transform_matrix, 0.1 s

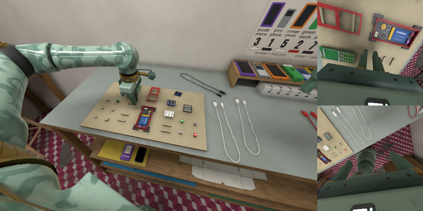R 471 -190 297, 0 0 -100, 0 -100 0, 110. L 466 317 51, 0 -1 -100, -96 -28 0, 16. Base. Head 28 47. Camera 172 38 439, 60 32 -73, 47 -88 0
right matrix: 1.000 0.000 -0.001 0.471 0.000 -1.000 0.000 -0.190 -0.001 0.000 -1.000 0.297; gripper: 0.110
left matrix: 0.277 -0.961 0.004 0.466 -0.961 -0.277 -0.005 0.317 0.006 -0.003 -1.000 0.051; gripper: 0.016
base: 0.000 0.000 0.000
head: 0.489 0.819

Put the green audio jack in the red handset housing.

left matrix: 0.277 -0.961 0.004 0.459 -0.961 -0.277 -0.003 0.358 0.004 -0.003 -1.000 0.052
head: 0.488 0.818
